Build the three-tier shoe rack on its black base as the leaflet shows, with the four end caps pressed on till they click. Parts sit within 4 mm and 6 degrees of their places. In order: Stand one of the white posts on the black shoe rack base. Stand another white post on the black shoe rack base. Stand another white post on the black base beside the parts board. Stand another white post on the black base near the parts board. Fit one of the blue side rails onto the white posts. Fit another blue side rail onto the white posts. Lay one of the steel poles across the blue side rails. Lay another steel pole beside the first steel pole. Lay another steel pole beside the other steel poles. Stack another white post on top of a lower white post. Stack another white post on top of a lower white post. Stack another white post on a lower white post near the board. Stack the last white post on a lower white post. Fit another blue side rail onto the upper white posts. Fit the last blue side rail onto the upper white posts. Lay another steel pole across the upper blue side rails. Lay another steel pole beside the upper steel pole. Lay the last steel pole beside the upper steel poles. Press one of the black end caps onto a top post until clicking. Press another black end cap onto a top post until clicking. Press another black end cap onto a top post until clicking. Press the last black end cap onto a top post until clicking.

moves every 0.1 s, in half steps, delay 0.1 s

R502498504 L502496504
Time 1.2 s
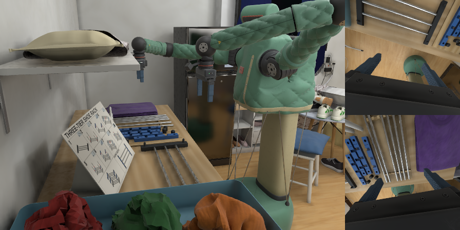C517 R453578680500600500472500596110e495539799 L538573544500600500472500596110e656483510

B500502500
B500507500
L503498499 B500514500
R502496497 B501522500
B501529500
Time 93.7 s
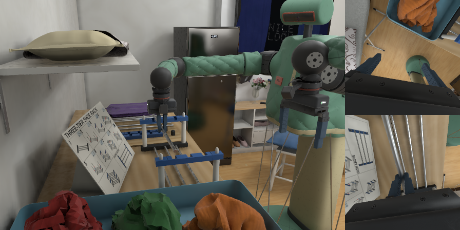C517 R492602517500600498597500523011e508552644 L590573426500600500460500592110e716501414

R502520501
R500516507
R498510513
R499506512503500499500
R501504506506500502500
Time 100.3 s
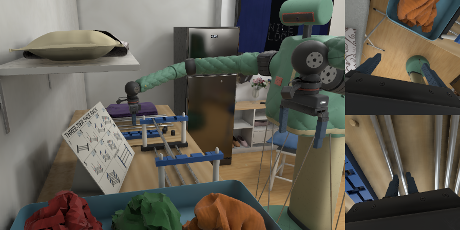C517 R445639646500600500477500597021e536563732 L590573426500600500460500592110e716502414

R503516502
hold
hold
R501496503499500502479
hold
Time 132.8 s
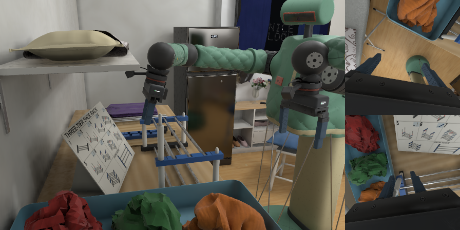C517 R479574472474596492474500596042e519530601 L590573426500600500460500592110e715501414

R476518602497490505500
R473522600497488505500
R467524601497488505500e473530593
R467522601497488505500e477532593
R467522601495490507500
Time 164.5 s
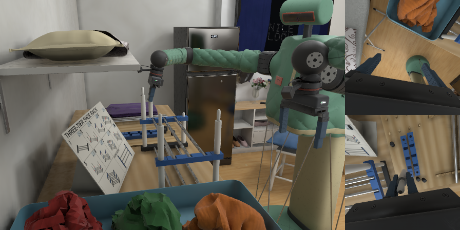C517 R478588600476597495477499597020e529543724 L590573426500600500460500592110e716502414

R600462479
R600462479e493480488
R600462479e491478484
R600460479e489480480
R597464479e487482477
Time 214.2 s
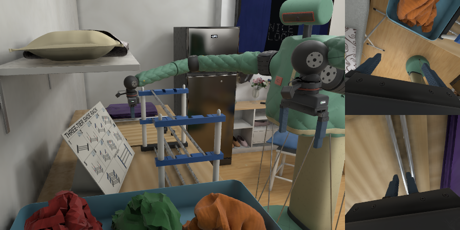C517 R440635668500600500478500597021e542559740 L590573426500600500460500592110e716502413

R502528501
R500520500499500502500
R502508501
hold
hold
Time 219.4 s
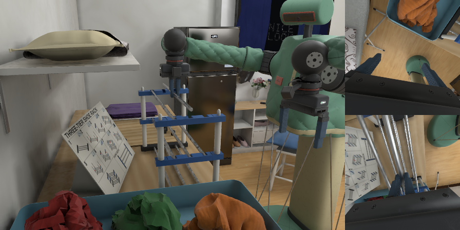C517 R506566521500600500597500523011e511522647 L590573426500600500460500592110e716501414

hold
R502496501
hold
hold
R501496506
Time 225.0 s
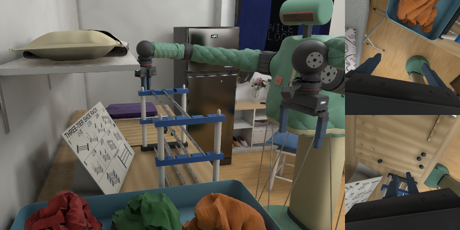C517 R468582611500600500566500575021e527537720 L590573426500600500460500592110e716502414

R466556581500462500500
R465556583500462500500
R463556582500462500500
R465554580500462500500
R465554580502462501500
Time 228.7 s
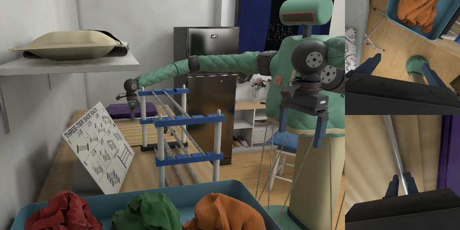C517 R439641675500600500477500597021e543559742 L590572426500600500460500592110e716502413

R502500501
hold
R502498501500500500479
hold
hold
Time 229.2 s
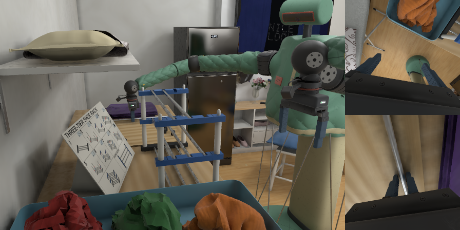C517 R439642675500600500477500597012e543559742 L590573426500600500460500592110e716502413

hold
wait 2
R502486501
R503470499
R508448491
R517430478
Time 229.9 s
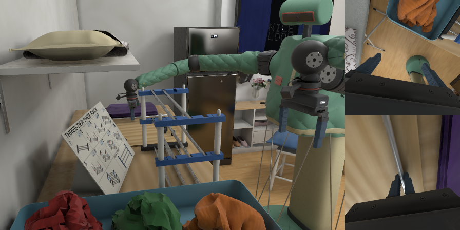C517 R439639675500600500477500597011e543558742 L590573426500600500460500592110e716502413

R532418461
R541414448
R545414438e490474490
R549422436e490472490
R551422433
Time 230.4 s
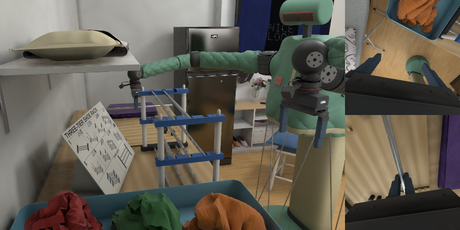C517 R448617662500600500477500597011e545552744 L590572426500600500460500592110e716502413

R551424433
R553422430498504499500
R551428433498508499500
R552428431500518500500
R553426430500530500500
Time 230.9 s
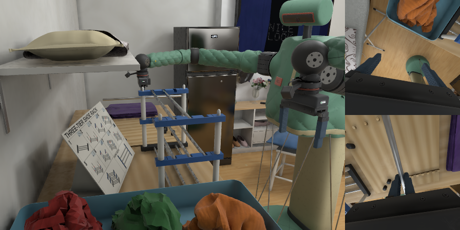C517 R463596641499600500484500599011e542545741 L590573426500600500460500592110e716502414

R553428430498536499500e475470469
R552428431498536499500
R552426431500536500500
R554428428501536498500
R553428430499536497500
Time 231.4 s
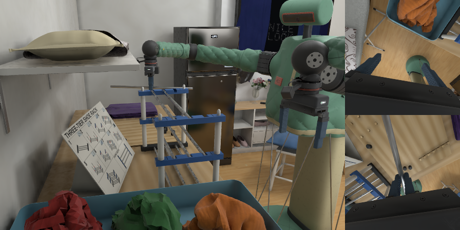C517 R475578623499600500515500599011e537538735 L590573426500600500460500592110e716502413

R551432429498536499500
R552436424498536499500e469464447
R551444421500536500500
R552454414500536500500
R549470407500536500500
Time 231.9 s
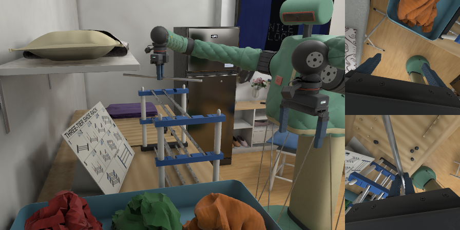C517 R489562602500600500548500588011e529529722 L590573426500600500460500592110e716502413

R544484404500536500500e461478415
R545494400498536499500e463478412
R543500401497536501500e466484411
R542502403499536502500e468486405
R541504402500536500500e470486402
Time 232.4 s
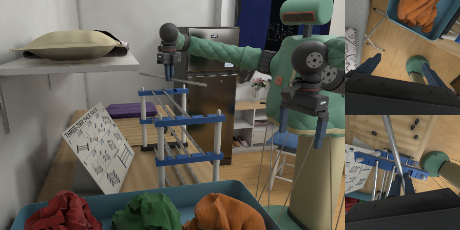C517 R502560571500600500577500564011e518521695 L590573426500600500460500592110e716502413

R542506400498536499500e474486400
R542508396497536501500
R541510397499536502500
R542510400500536500500
R541510405498532499500
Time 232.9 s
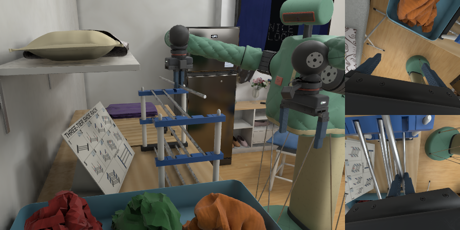C517 R512563543500600500594500534011e513517669 L590573426500600500460500592110e715502414

R537508411497522501500e493496403
R531508427499512502500e497496416
R523506448
R514504473
R506500492498500499500
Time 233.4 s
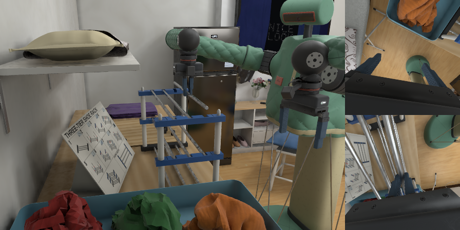C517 R519566525500600500597500523011e512515651 L590573426500600500460500592110e715501414

R503498499
R502496501
hold
hold
hold
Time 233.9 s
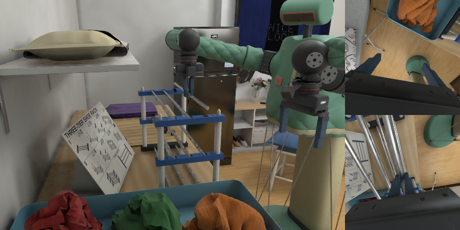C517 R519566524500600500597500523011e512516651 L590573426500600500460500592110e716501414

hold
hold
R501496506
R503496507
hold
R502498504
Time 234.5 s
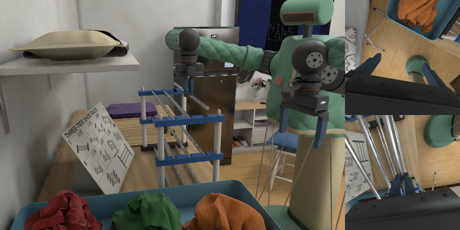C517 R519566524500600500597500523011e512516651 L590573426500600500460500592110e716501414

hold
hold
R498504499496500499500
R498512496493500500500
R499520497
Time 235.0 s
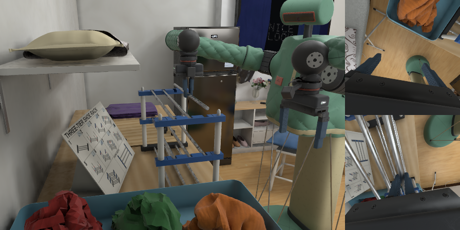C517 R519567524501600498597500523011e512516652 L590573426500600500460500592110e715501414

R502520501
R500516507
R499510512
R499506512503500499500
R500506507504500501500
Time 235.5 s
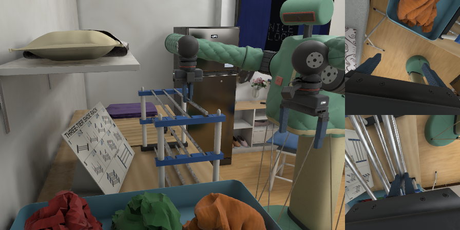C517 R518572525500600497597500523011e511520653 L590573426500600500460500592110e716501414

R502504501504500501500
R503504499503500502500
R503504499
R502504501
hold
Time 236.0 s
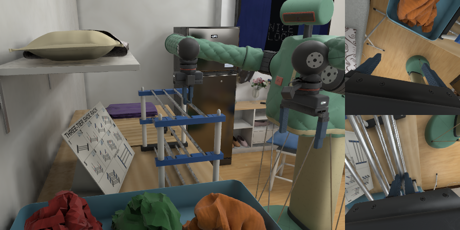C517 R518574524499600500597500523011e511520651 L590573426500600500460500592110e716501414

hold
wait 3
R502500504500500500510
hold
hold
hold
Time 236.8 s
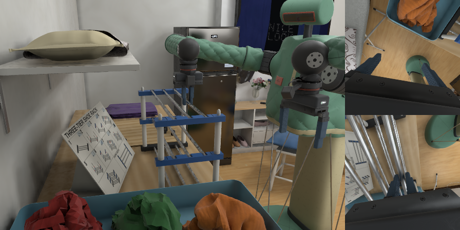C517 R518575524500600500597500523021e511520651 L590573426500600500460500592110e715501414

R502496501
hold
hold
hold
R502486504
R502474504
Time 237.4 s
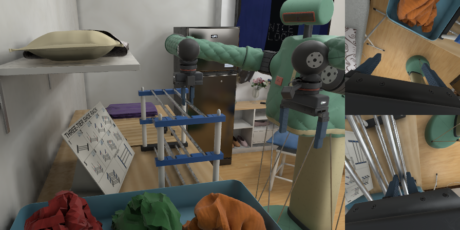C517 R519575524500600500597500523021e511520651 L590573426500600500460500592110e716501414

R507464512
R510460524498498499500
R517462543499492502500
R523470562501484503500e504488544
R527482577499476504500e504494561
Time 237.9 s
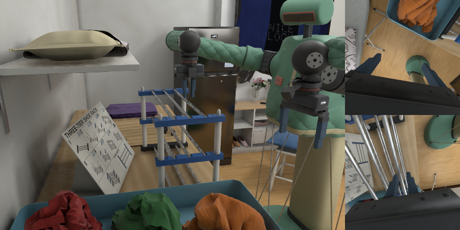C517 R520567529499600500597501526021e512517656 L590573426500600500460500592110e716501414

R527496584499468504521
R525508587499466504500
R525516587501466506500
R525522587501464506500
R522524585501464506500
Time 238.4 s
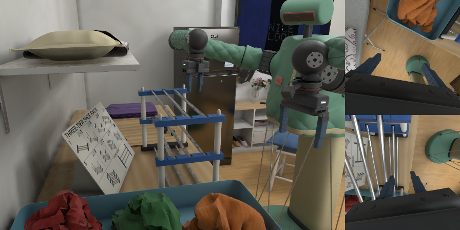C517 R528567553494600498583506555042e515519682 L590573426500600500460500592110e716501413

R519524586503466507500e515520573
R518526587503466507500e519520578
R514528585503466507500e521524575
R508530583504466505500
R501532583504466505500
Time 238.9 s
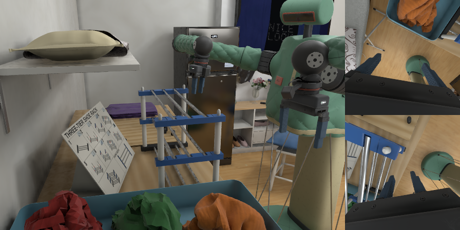C517 R532574574489599497563510577042e519523700 L590573426500600500460500592110e716502413

R496536584503464507500
R487538579503466507500
R480542576505466506500e537530574
R474550570505466506500e537530566
R468556561504466508500
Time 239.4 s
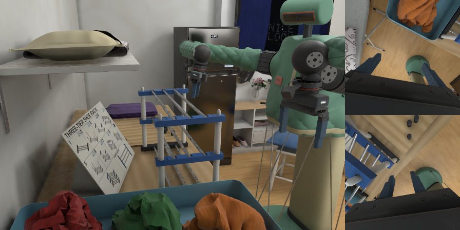C517 R530585595484599496534509594042e530532723 L590573426500600500460500592110e715502413

R465562551504466508500
R462568544504466508500
R461568536505468506500
R460572533507468507500e516528526
R460570531506468509500e513524516 Le492510494
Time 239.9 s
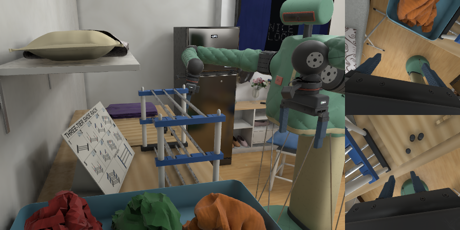C517 R519605609479598494499506600042e540544738 L590573426500600500460500592110e715502413

R459568528506468509500e511528515
R463564526504476508500e508524510
R470560523502486504500
R477540516502494501500
R488524511
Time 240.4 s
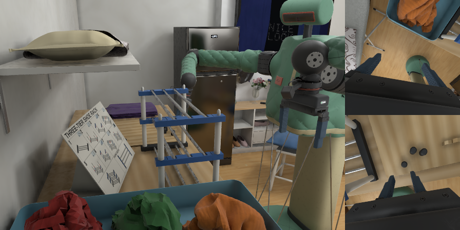C517 R510622615475597494478501598042e543549742 L590572426500600500460500592110e715502413

R494510505
R499502504499500502500
R501498503
hold
hold
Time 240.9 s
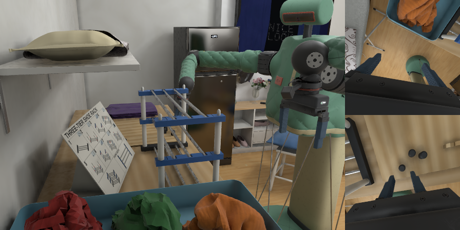C517 R508626616475597494477500597042e543550742 L590573426500600500460500592110e715502413

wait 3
R503498499
hold
hold
R501498503
hold
hold
R497504501
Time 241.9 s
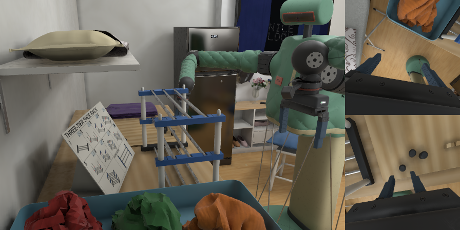C517 R508626616475597494477500597042e543550742 L590573426500600500460500592110e715502413

R491512499
R484526499
R479536498
R482536498
R491532499
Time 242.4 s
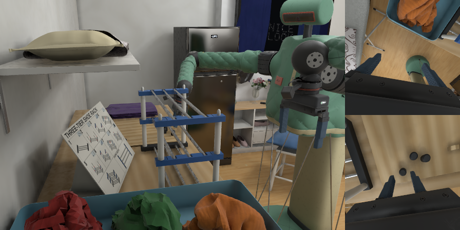C517 R504632615475597494477500597042e541554740 L590573426500600500460500592110e715502413

R497530501
R501528503
R502522504
R502516501500500500500
R502508501
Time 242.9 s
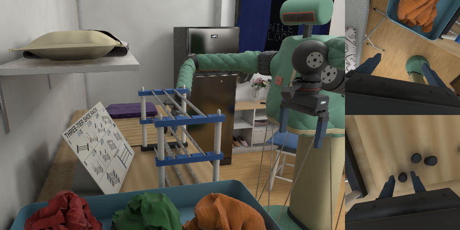C517 R503640615475597494477500597042e540556739 L590573426500600500460500592110e715502413

hold
hold
R501498503500500500460
R501498503500500500460
R502498501500500500460
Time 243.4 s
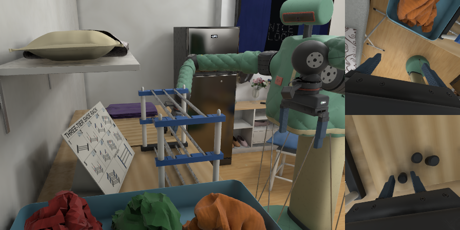C517 R503641615475597494477500597042e540557739 L590573426500600500460500592110e715502413

R502498501500500500468
hold
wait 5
R501486503e495488494
R503472502e497486498
R514452497e498486499
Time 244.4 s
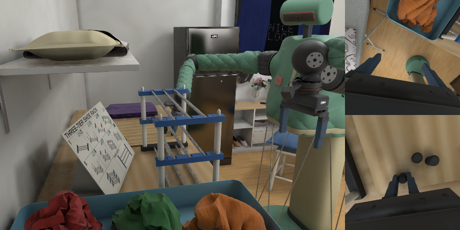C517 R503639615475597494477500597023e540555739 L590573426500600500460500592110e715502413

R532438493e496480495
R549424485
R565422479
R572422472
R574426466
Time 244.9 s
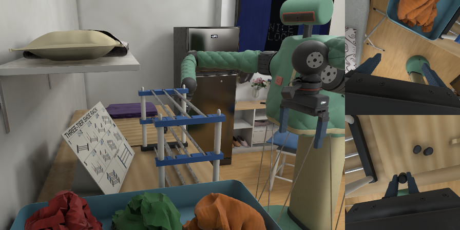C517 R515621611475597494477500597023e539549738 L590573426500600500460500592110e715502413

R570428458e467468456 Le489504495
R561428450e459462443
R549428436
R534430426
R522430418
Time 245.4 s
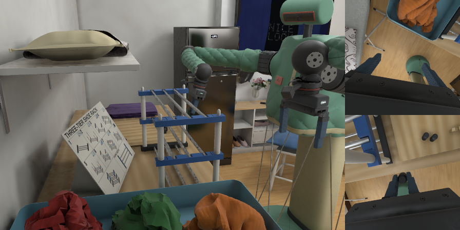C517 R530602596475597494477500597023e528539721 L590573426500600500460500592110e715502413

R513432417e453460402
R507434415e459456401
R501438413
R493438411
R488440412
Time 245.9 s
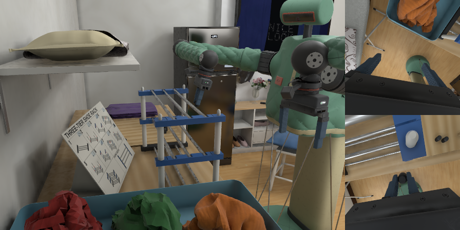C517 R532585572475597494477500597023e517528696 L590573426500600500460500592110e715502413

R486440411
R483444411e482468405
R481442412e487466406
R479444413e490472408
R477448409e492478405
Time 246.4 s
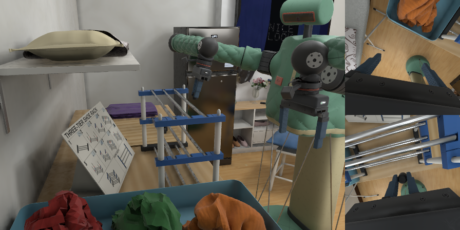C517 R527570547475597495477500597023e513518671 L590573426500600500460500592110e715502413

R473454409e495482405
R470462406e498486404
R464470405
R459478404
R456482405
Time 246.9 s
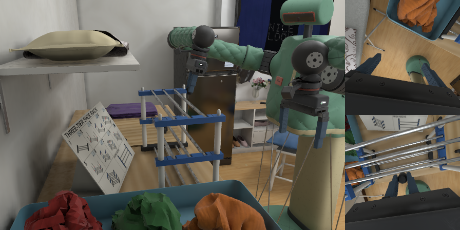C517 R519561524476597495477500597023e512514652 L590573426500600500460500592110e715502413

R455488406
R455492406
R455494406
R454494408
R452494407
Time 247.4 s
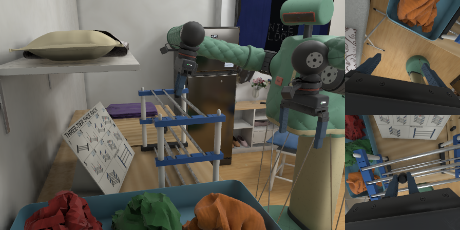C517 R506558497476597495477500597023e515514627 L590573426500600500460500592110e715502413

R455496411
R459496418
R466496433
R476496454
R486496478
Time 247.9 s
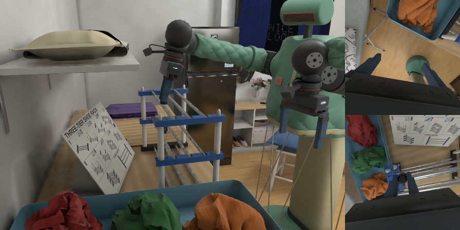C517 R494557472476597495477500597023e522516601 L590573426500600500460500592110e715502414

R493496493
R497496501
hold
hold
hold
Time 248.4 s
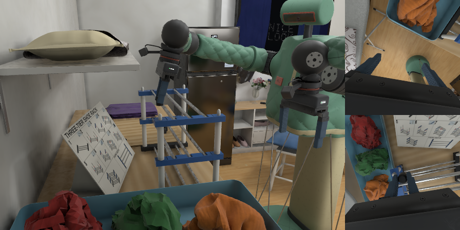C517 R492557470475597494477500597023e523516599 L590573426500600500460500592110e716502414

R503496495
R503498488
R503502475
R503506468499500502500
R504512473
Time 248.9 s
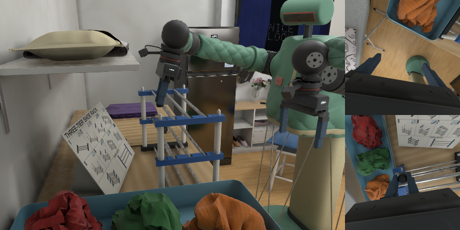C517 R492558466475597494477500597023e524516595 L590573426500600500460500592110e716502414

R502516482
R502518494
R501518503
R501520506
R501520503
